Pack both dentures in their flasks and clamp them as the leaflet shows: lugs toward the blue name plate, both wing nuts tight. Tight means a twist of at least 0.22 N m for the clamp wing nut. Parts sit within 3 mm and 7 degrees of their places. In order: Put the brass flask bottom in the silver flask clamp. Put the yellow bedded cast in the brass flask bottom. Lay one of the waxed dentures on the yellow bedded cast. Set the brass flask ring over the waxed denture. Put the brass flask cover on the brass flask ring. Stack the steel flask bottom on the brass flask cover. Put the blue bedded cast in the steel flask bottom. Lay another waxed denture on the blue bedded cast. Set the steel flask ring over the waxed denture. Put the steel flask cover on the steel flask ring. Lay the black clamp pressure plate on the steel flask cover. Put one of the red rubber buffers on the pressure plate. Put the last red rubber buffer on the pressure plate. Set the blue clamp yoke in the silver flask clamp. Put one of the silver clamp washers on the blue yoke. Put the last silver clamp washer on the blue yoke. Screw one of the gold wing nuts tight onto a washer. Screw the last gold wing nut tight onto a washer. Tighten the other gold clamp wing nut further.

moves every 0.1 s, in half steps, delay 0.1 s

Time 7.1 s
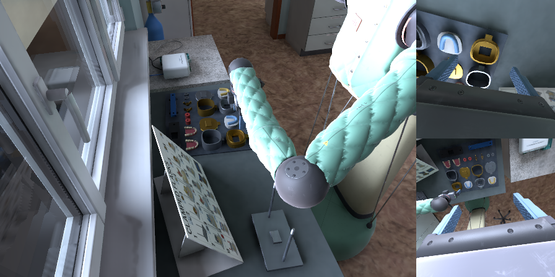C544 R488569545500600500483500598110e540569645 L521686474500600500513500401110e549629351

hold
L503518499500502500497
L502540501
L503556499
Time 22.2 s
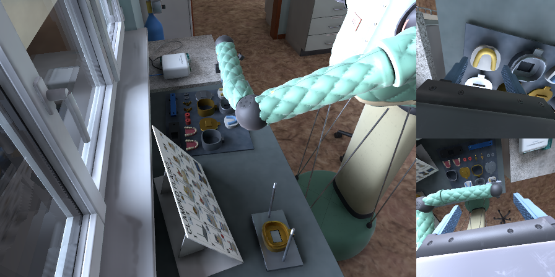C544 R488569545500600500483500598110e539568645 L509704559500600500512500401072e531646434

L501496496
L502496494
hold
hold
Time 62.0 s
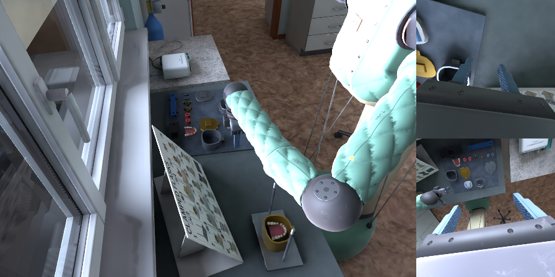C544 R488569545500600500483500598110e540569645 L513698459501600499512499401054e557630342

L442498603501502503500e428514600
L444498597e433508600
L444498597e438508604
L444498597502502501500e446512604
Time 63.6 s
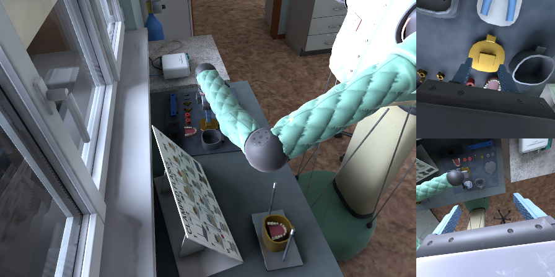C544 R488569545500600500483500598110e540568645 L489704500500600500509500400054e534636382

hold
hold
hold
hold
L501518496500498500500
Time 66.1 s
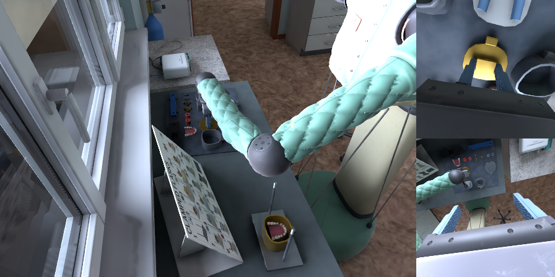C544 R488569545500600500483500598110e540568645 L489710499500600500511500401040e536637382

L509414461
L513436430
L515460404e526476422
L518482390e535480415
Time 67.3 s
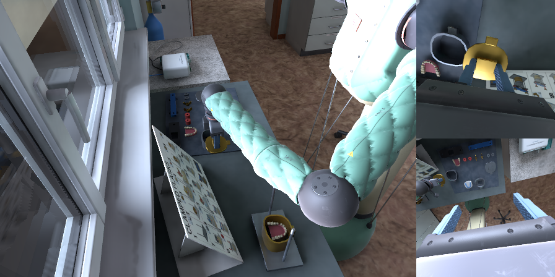C544 R488569545500600500483500598110e540569646 L498694442500600500512500401040e564623332

L518490388e566480436
L519490386e569478439
L521490387e570478443
L519490386e568476447
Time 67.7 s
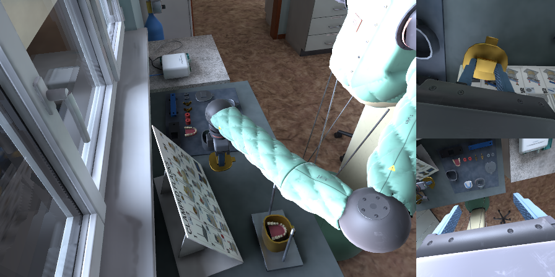C544 R488569545500600500483500598110e540569646 L502693419500600500513500401040e579618317

L519490386e570476449
L519490386498498499500e570478454
L519490386e569476458
L519490386e570476460
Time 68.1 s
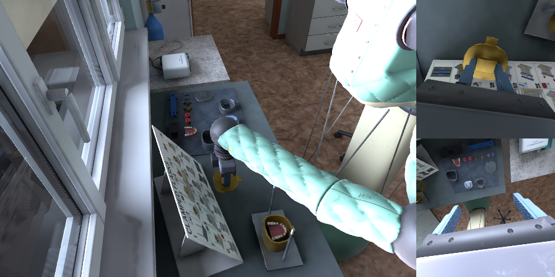C544 R488569544500600500483500598110e540569646 L506692396500600500514500401040e596613307

L521488387e569474464
L525488393500498500500e567478470
L533490395e568478472
L552492408e577476471
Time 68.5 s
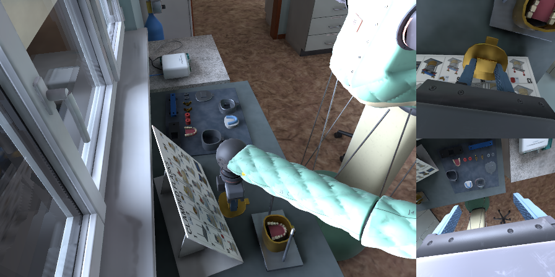C544 R488569544500600500483500598110e540569646 L510691373500600500514500401040e613607299

L574490424
L596490452
L606492481
L603494501
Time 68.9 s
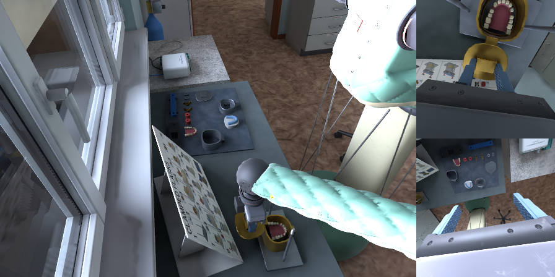C544 R488569544500600500483500598110e540569646 L526691359500600500515500401040e633602294

L590498509
L562510510
L535520508
L515516505
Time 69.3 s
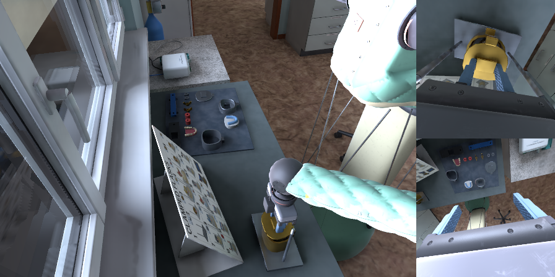C544 R489569544500600500483500598110e540569645 L542693361500600500514500401040e642600293

hold
hold
hold
hold
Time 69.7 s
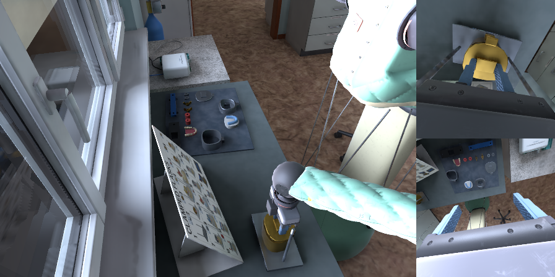C544 R488569544500600500483500598110e540569645 L543695361500600500515500401040e643600293

hold
L501494504
L500494506
hold
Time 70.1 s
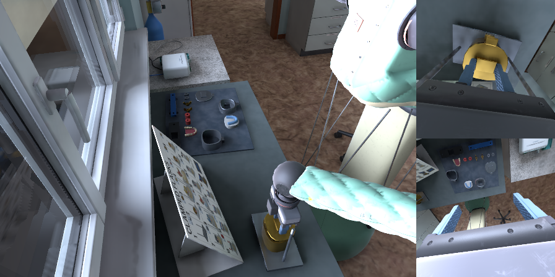C544 R488569544500600500483500598110e540569645 L543695361500600500515500401040e642600293

L501492503
hold
hold
L502496501
L500498500
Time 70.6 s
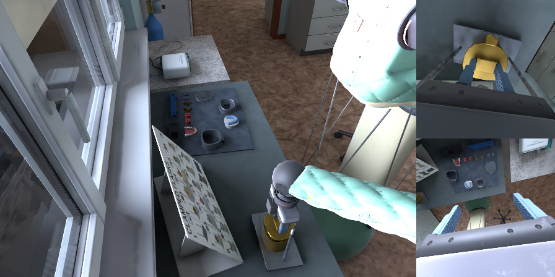C544 R488569544500600500483500598110e540569645 L543695361500600500515500401040e642600293

L500504500
L501508503
L503508503
L503504503
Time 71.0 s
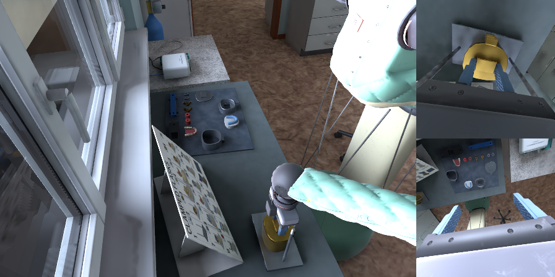C544 R488569544500600500483500598110e540569645 L543697361500600500515500401040e642601293

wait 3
L501498503500500500540
L501496503500500500540
L501496503500500500540
L501496503500500500540
L501496503500500500540
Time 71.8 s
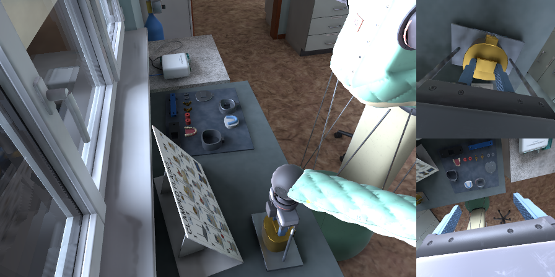C544 R488569544500600500483500598110e540569645 L543698361500600500515500401040e641601293

L501496503500500500540
L502498501500500500540
L502498501500500500524
hold
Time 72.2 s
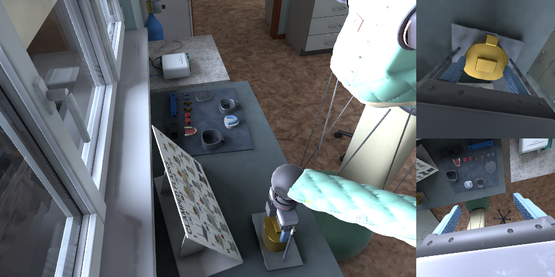C544 R488569544500600500483500598110e540569645 L543698361500600500515500401083e641602293

hold
hold
hold
L501490503
L502480501
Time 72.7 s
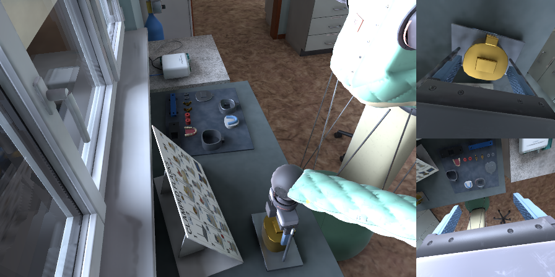C544 R488569544500600500483500598110e540569645 L543697361500600500515500401096e641601293

L512474502
L530474506
L558482511
L587490518
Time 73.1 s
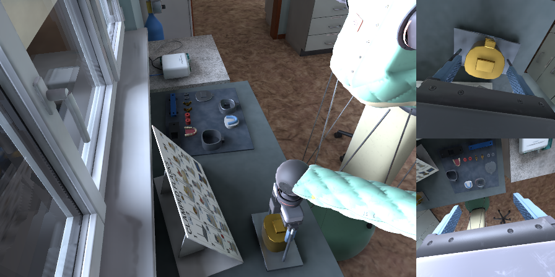C544 R488569544500600500483500598110e540569645 L549693362500600500515500401096e647599292

L590496532
L571498553
L537500578e464514501
L501500597
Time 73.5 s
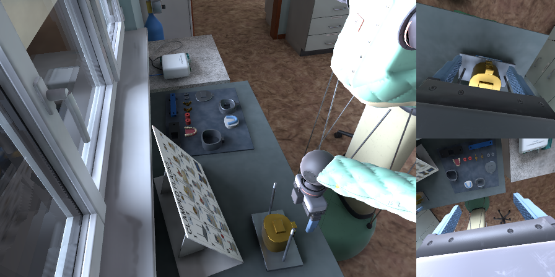C544 R489568544500600500483500598110e540569645 L563693370500600500515500401096e653597292

L477500606
L472502611
L471500613
L471500613e372560537
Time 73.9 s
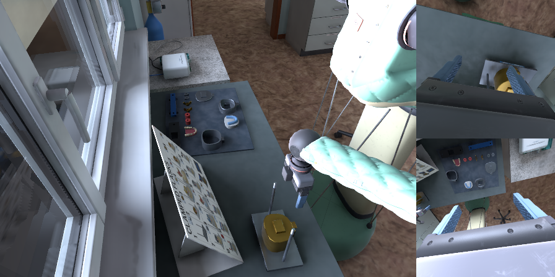C544 R488569544500600500483500598110e539569645 L557694394501600500515500401096e629609295

L469500610e372554543
L467500611e371554552
L468500614500502500500e370554562
L470502608e381552566
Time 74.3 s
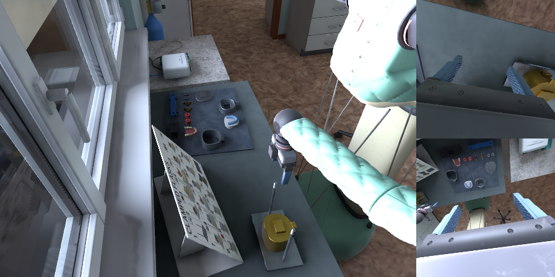C544 R488569544500600500483500598110e540569645 L550694417501600500514500401096e603619305

L468500607e385548571
L470500608e390546577
L470500608e395542581
L469502612e396542590
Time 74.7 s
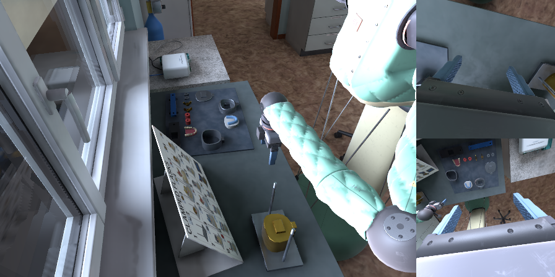C544 R488569545500600500483500598110e540569646 L543695440501600500514500401096e580629321

L468500607e406538591
L468500607e411536595
L468500607e417532597
L470502608e423528599
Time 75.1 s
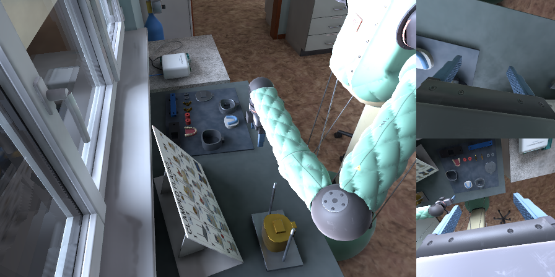C544 R488569545500600500483500598110e540569645 L536696462501600500514499401096e562636340

L470500608501502503500e428524602
L470500610e433522606
L469500606e442520605
L468500609e445518608
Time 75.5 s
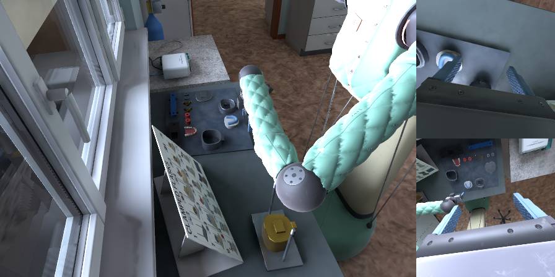C544 R488569545500600500483500598110e540569645 L529696485500600500513500401096e548641361

L470500610e449516609
L471500606e455514609
L469500606e459510609
L469500606e464506608
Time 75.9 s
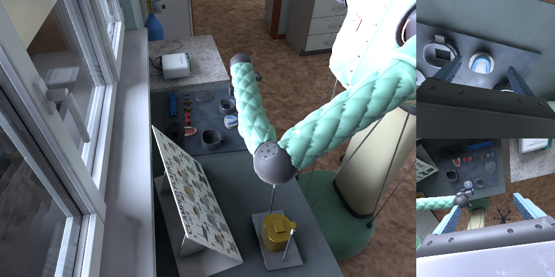C544 R488569545500600500483500598110e539569645 L522697508500600500513499401096e538643383

L470502604
L471508598
L478520579502502501500
L487530551
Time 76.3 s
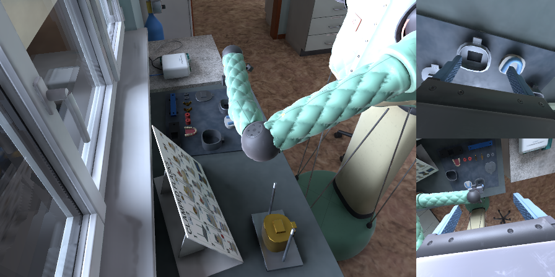C544 R488569545500600500483500598110e539568645 L515700528500600500513500401096e533645403

L495528521
L501514504
hold
hold
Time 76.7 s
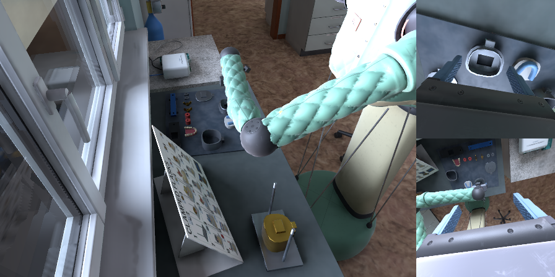C544 R488569544500600500483500598110e539568645 L514704531500600500512500401096e533647406

hold
hold
L501498498
L502498494
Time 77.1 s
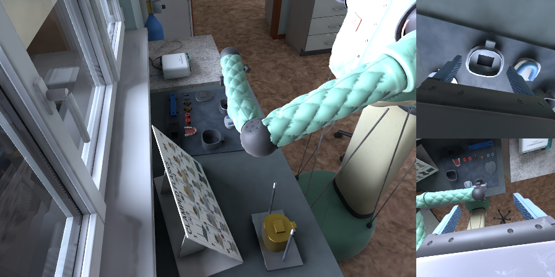C544 R488569545500600500483500598110e539568645 L514704531500600500512500401096e533647406

hold
hold
hold
hold
L500512500500502500511
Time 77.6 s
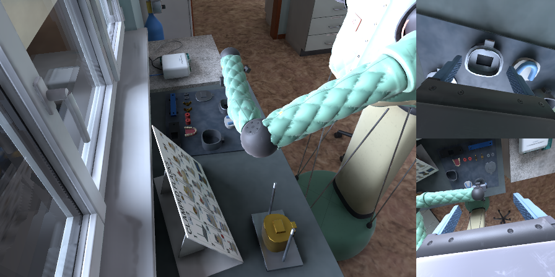C544 R488569545500600500483500598110e539568645 L514704531500600500512500401096e533647406

L500526500e501506511
L503534499500502500500
L503534499
L503532499
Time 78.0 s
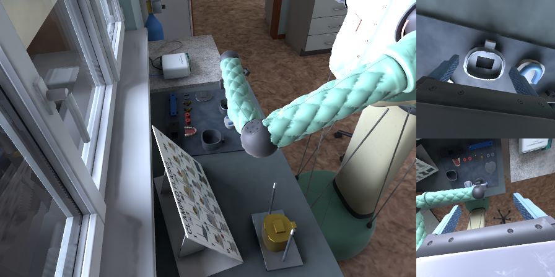C544 R488569545500600500483500598110e539569645 L514709531500600500511500401107e534648406

L503528499
L503516499
hold
hold
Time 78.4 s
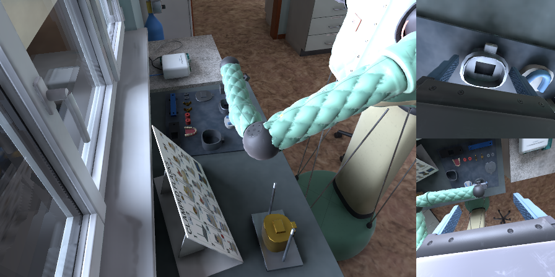C544 R488569545500600500483500598110e539568645 L514715531500600500511500401107e535651406

hold
L503496499500500500460
L503496499500500500460
L503496499499500502460
hold
L503498499500500500500
hold
